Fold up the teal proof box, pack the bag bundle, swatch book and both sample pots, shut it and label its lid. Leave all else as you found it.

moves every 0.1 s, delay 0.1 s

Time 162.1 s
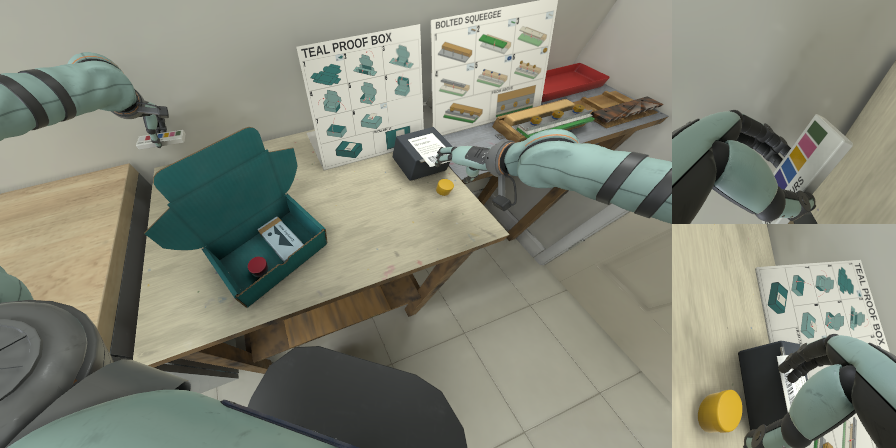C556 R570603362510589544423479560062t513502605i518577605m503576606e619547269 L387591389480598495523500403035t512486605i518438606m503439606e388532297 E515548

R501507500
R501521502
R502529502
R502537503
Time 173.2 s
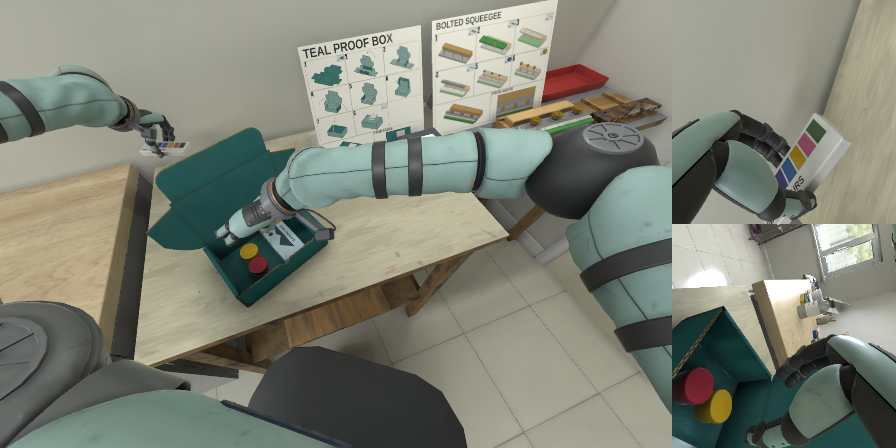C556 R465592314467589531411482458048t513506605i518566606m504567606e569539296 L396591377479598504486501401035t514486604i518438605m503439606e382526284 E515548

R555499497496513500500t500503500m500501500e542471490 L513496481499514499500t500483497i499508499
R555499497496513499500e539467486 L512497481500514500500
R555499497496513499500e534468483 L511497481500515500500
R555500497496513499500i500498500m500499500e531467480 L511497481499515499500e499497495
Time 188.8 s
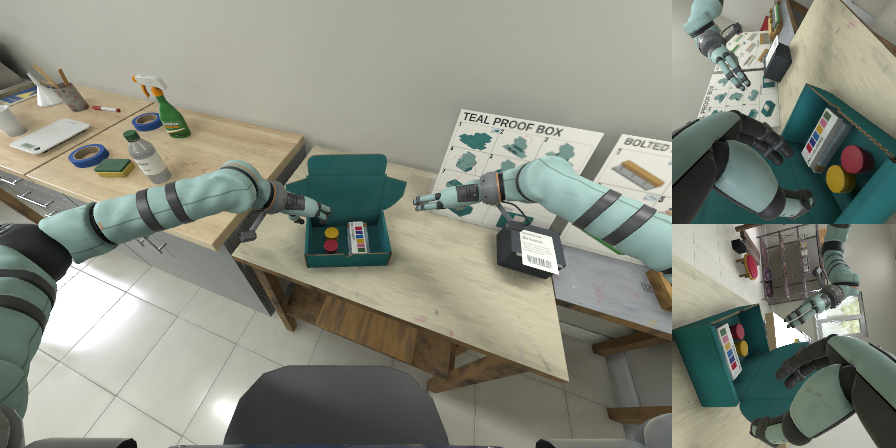C552 R558603351468579552406478475042t513512605i518566605m504567605e626568273 L483608344512592539401514498038t513485604i518436605m504434605e391567290 E500548

R500508511513487501500 L467496505513510496500
R500509511512487501500 L478498509513512497500m499500500
R500508512512488500500 L485499511513513498500
R500508512512488500500e485510513 L489499512513514498500
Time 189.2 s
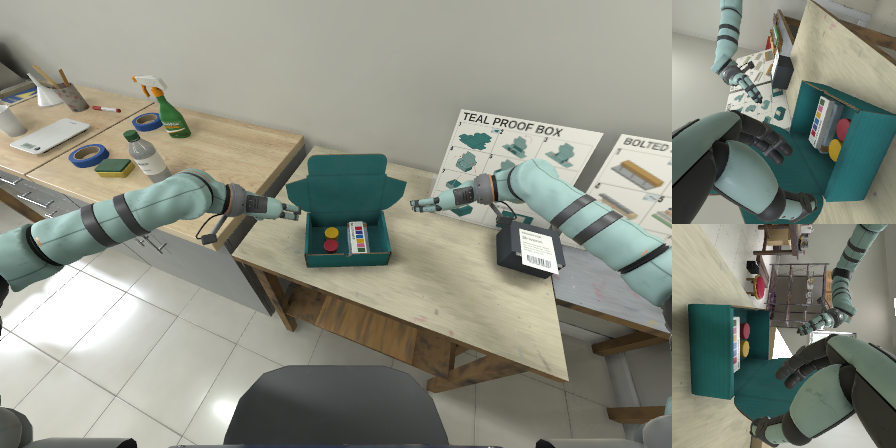C552 R557607357456569558413483453042t513512605i518566605m504567605e620576278 L471606348524582552403518517042t513488605i518434605m504433605e385569282 E500548

R500508512512488501500e484508514 L491499513513514499500
R500508511512488501500e482510515 L492499513513514499500
R500508511512487500500e478513516 L493500512512514499500
R500508512512487500500e474513517 L493499513513513499500
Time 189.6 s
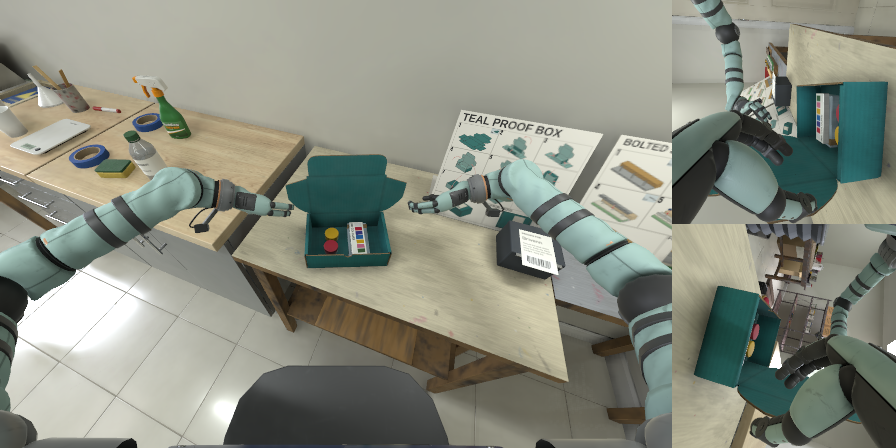C552 R557611362445558560423491437042t513512605i518566605m504567605e615580282 L468606353537572559409515538042t513488605i518434605m503433605e387575281 E500548

R499506509509491500500e479508514 L493499513513513499500
R499502503504496500500 L493499513513514499500
L493499513513514499500
L494499513512513499500
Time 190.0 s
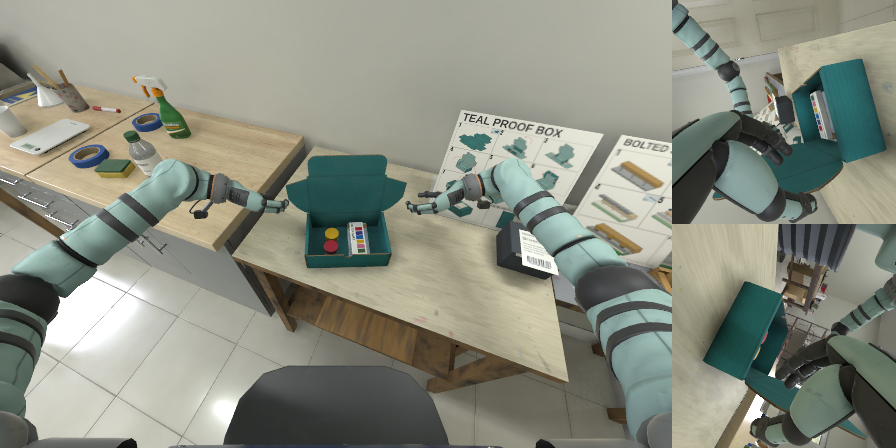C552 R557614366436550558433499426042t513512605i518566605m504567605e607583287 L466606360551559562420508559042t513488605i518434605m503433605e392580283 E500548

L495499510509510499500
L498499504
hold
L500498499501500500500
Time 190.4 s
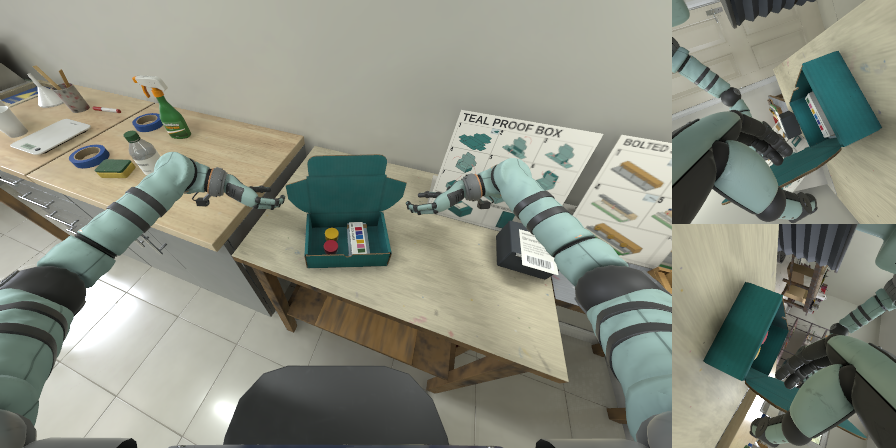C552 R557614366436550558432499426042t513512605i518566605m504567605e607583287 L464606364561550561429501571042t513488605i518434605m503433605e397582287 E500548

hold
hold
R487498505 L511499504
R475499509 L522499509
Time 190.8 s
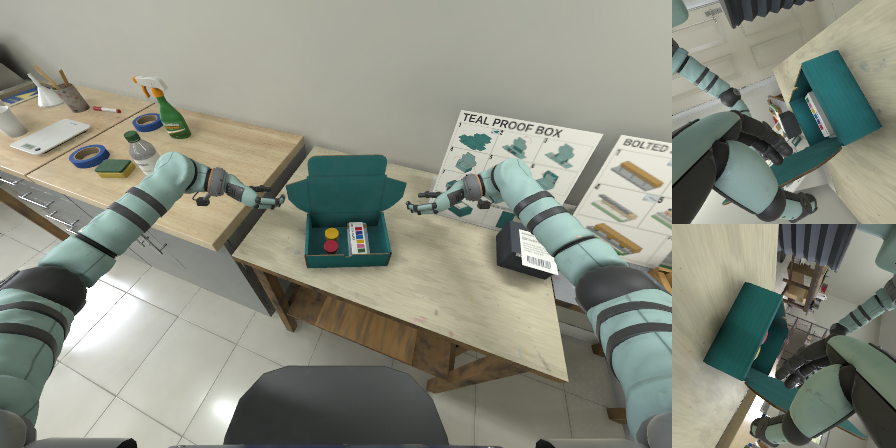C552 R556614366436550558432500426042t513512605i518566605m504567605e606583289 L464606365561550561429500571042t513488605i518434605m503433605e398582288 E500548

R474499507 L525499508
R477498502 L523499503
R478497499 L521498500
R480497497t500503500i500497500m500497500 L519497498t500497500i500503500m500503500
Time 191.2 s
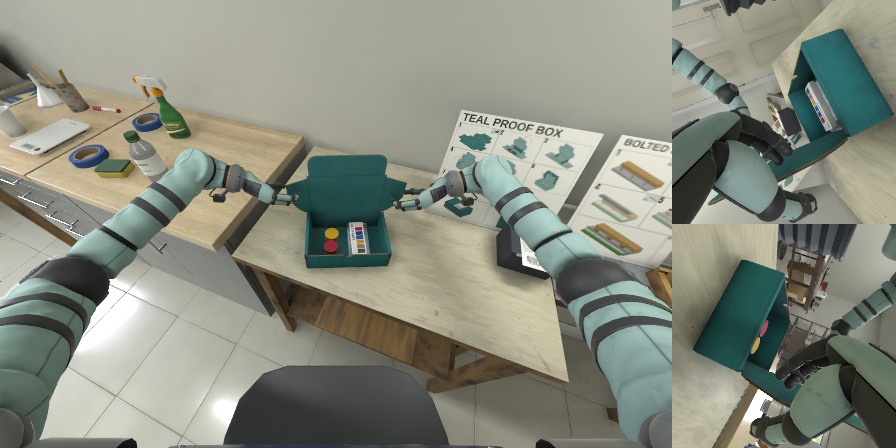C552 R545614369436551558432499426042t513512605i518566605m504567605e601585291 L475607367562550561429500571042t513488605i518434605m503433605e404583292 E500548

R489498497501501500500t500505500i500495500m500495500 L511497497500499500500t500495500i500505500m500505500
R497499497i500495500m500495500 Lt500495500
R501498497t499505500i500495500m500495500 L499499498t500495500i500505500m500505500
R502498497t499504500i500494500m500495500 L498499498t500495500i500505500m500505500
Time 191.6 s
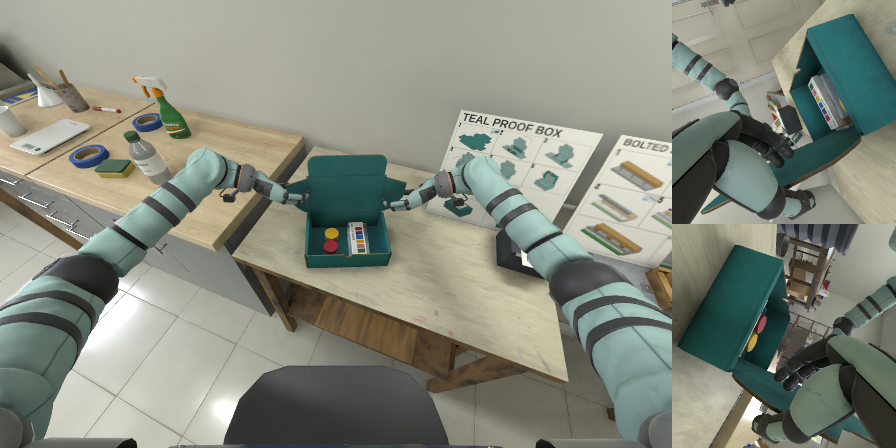C552 R541614368437550559432500427034t513516605i518562605m504562605e601586291 L479606367561550562429500570033t513484605i518438605m503438605e405584293 E500548

R502499497t500504500i500494500m500495500 L498499497500499500500t500495500m500505500
R502498497500501500500t500505500i500494500m500495500 L498498497t500495500i500505500m500505500
R502498497t500505500i500494500m500495500 L498498497t500495500i500504500m500505500
R502498498t500501500i500494500m500495500 L498498498t500495500i500505500m501500500
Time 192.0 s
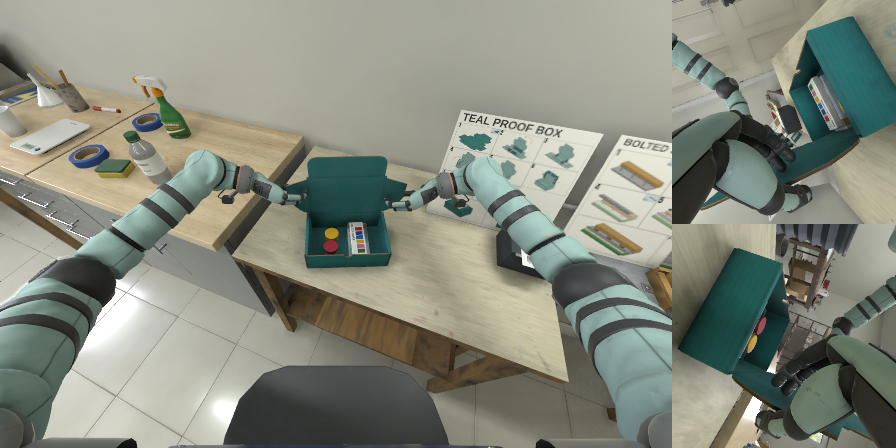C552 R542614368437550560431500428023t513520605i518555606m504556605e602586289 L478606366560550562428500570023t513479605i518444605m503443606e404584292 E500548

R502498498t500499500i500494500m500495500 L498498498t500501500i500505500m500499500
R502498498500501500500i500494500m500499500 L497499498500499500500i500505500
R502498497i500494500 L498499497i500505500
R502498497i500493500 L498498497i500505500
